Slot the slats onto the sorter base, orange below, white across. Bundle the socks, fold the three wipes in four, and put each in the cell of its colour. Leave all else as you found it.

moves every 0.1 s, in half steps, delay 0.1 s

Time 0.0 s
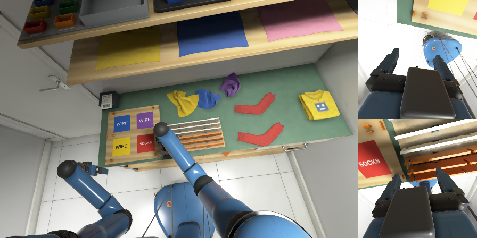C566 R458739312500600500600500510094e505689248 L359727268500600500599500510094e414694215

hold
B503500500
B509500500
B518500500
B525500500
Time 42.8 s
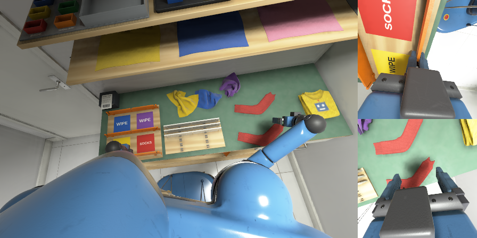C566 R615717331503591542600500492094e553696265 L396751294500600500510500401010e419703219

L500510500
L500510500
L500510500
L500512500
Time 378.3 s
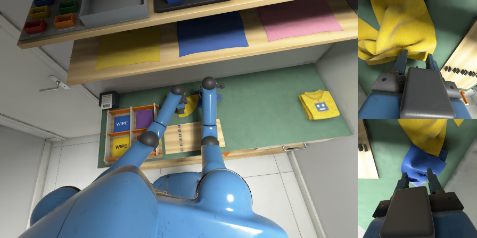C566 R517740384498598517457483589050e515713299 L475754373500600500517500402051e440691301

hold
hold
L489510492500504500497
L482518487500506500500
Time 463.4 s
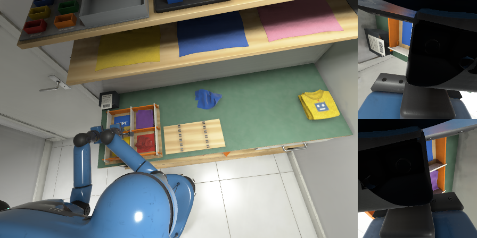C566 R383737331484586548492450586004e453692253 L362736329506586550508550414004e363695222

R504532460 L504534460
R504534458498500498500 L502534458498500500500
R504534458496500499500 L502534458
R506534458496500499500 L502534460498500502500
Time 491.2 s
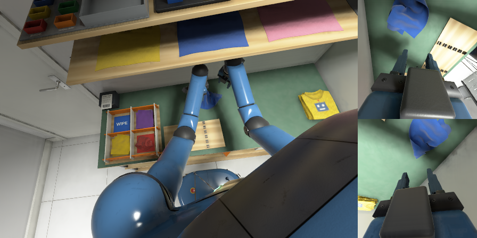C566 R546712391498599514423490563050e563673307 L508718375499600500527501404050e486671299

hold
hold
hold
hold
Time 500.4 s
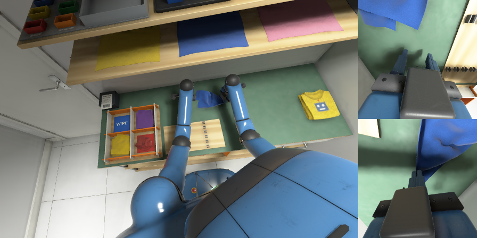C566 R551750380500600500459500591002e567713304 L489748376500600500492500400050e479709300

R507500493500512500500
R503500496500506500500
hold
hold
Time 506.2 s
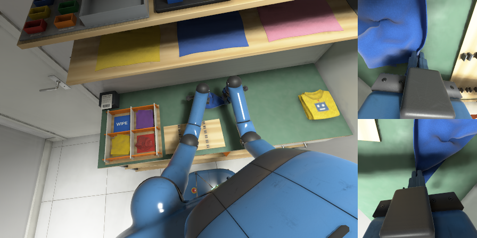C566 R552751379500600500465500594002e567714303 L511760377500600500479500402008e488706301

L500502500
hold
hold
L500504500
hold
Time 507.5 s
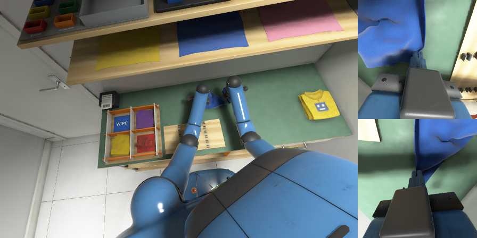C566 R552751379500600500465500594002e567714303 L511760377500600500479500402002e488706300

L498496500
hold
hold
L500488498
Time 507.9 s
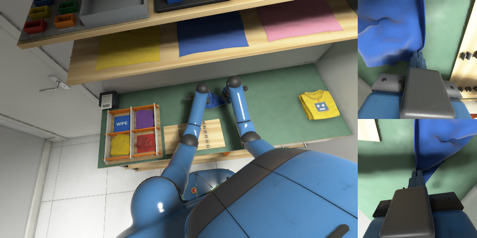C566 R552751379500600500465500594002e567714303 L510760377500600500479500402002e488706300

L500476498
L500470500
L500472500
L500484500
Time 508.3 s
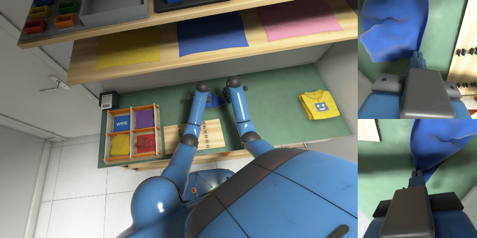C566 R552751379500600500465500594002e567714303 L510754377500600500479500402002e488706301

L500494500
hold
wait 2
R500496500 L500496500
R500486500e500488500 L500488500e500486500
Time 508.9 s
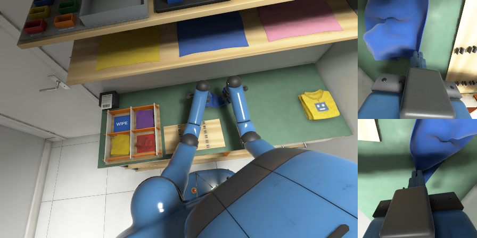C566 R552750379500600500465500594002e567713303 L510753377500600500479500402002e488706301

R500474500e500474500 L500474500e500472500
R500462498e500462500 L500462498e500462500
R500454498e500458502 L500454498e500458500
R500448498e500456502 L500448498e502456502
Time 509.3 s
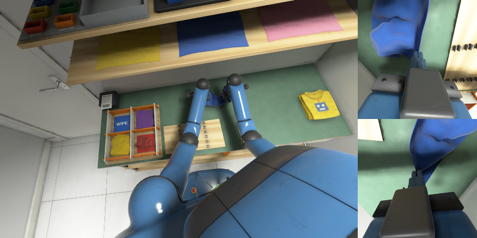C566 R552744379500600500465500594002e567706303 L510747377500600500479500402002e488698301

R500450500e500456502 L500450500e502456502
R500456500e500458502 L500456500e500456502
R500460500e500458500 L500460498e500458500
R500458498e500458500 L500458498e500458500
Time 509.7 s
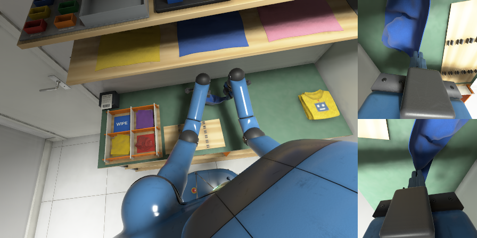C566 R552733379500600500465500594002e567696304 L511736377500600500479500402002e488689301

R500456498e500458500 L500456500e500458502
R500458500e500460500 L500458500e500458502
R500460500e500460502 L500460498e500460500
R500460500e500460500 L500460500e500460500
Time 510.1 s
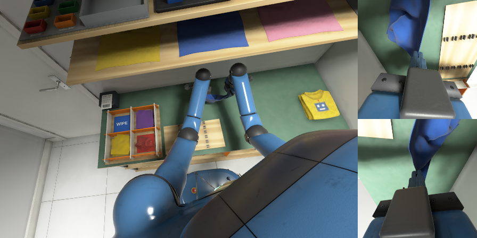C566 R552724379500600500465500594002e567687304 L511727377500600500479500402002e489679301

R500460500e500460500 L500460500e500458500
R500460500e500458500 L500460500e500458500
R500466498e500460498 L500466498e500458500
R500476498e500466498 L500476498e500466500
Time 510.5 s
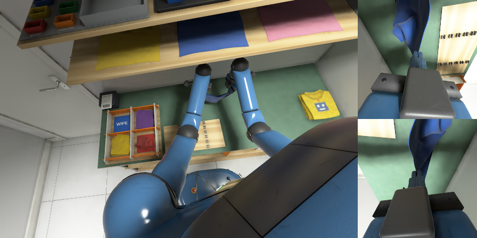C566 R552715379500600500465500594002e567678303 L511718377500600500479500402002e489670301

hold
hold
hold
hold
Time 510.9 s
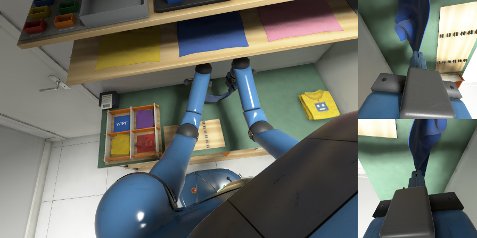C566 R552713379500600500465500594002e567676303 L511716377500600500479500402002e488668301

hold
hold
R496494501502502500500 L496494499502496500500
R491490505506504501500 L492488501506492501500
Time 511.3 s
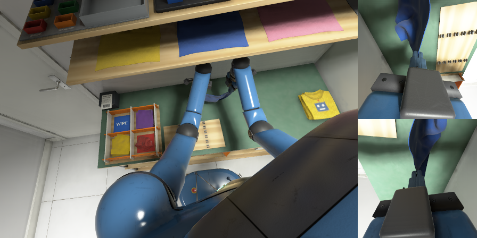C566 R552713379500600501465499594002e567676303 L510716377500600501481501402002e488668301

R489486508510504503500 L488484500510488500500
R485484508514506504500 L486480500514484500500
R480480509516508504500 L482476499516482500500
R478478511517508505500 L480472501518480501500
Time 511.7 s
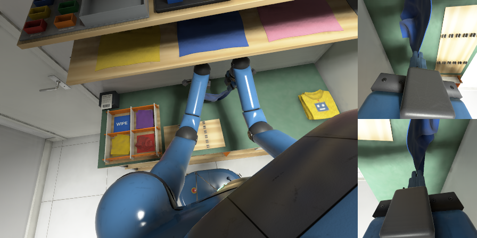C566 R548710381497599510470489595002e566677301 L507711377499599511492511401002e487673296

R478478515519508505500 L480472501520478501500
R478478515519510505500 L480472501520476499500
R476476515519510507500 L477472503520476499500
R476478513519508507500 L475474502520478501500
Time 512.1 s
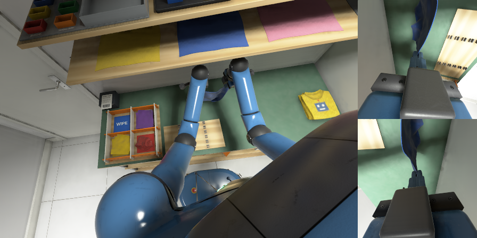C566 R543705384494597525477474594002e565679298 L502705378497597526509526404002e485677291

R474478514521504505500 L473474502520480503500
R471474516523500506500 L471472502522482503500
R467474515523494508500 L469472501525486506500
R463474517525490508500 L465474501527488508500
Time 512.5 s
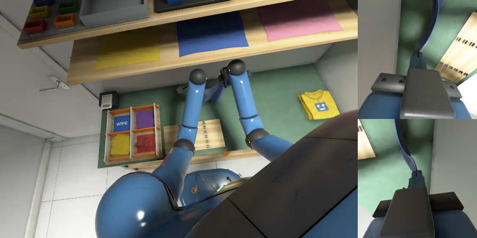C566 R538700387491592539480460589002e564681295 L497700378491592539520540411002e483681285

R461472516527490508500 L465474501527488508500
R461474516527490508500 L465474501525488506500
R463478515525490508500 L468476499523490506500
R470480514521490505500 L472480500521492507500
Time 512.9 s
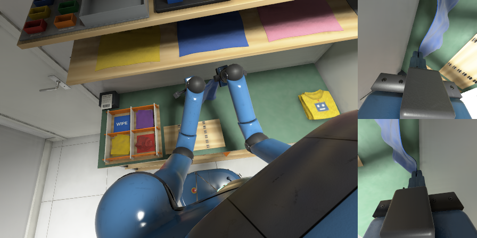C566 R529694391482581555476442578002e563683291 L489694378482582555525558422002e481685278

R476484509516492504500 L478486501517494507500
R483488506512496504500 L486490500512496504500
L492494501
hold
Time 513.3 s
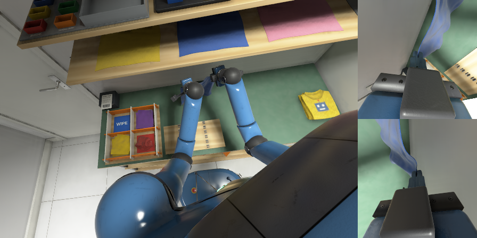C566 R524692393477574563474433570002e563684289 L485691378477574563526567430002e480687274

hold
hold
hold
hold
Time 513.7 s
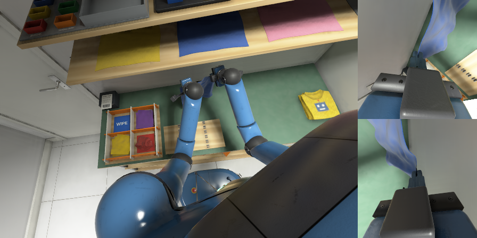C566 R524692393477574563474433570002e563684289 L485692378477575563526567430002e480687274

hold
hold
hold
hold
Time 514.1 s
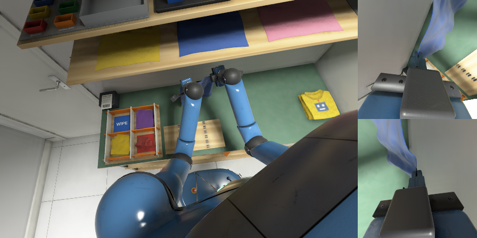C566 R524692393477574563474433570002e563684289 L485692378477575563526567430002e480687274

hold
hold
hold
hold
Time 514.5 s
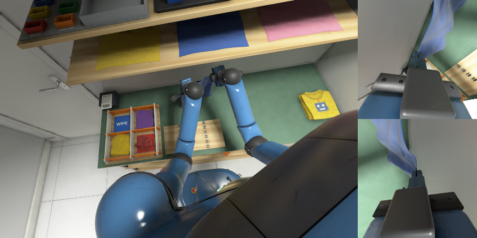C566 R524692393477574563474433570002e563684289 L485692378477575563526567430002e480687274

hold
hold
hold
hold
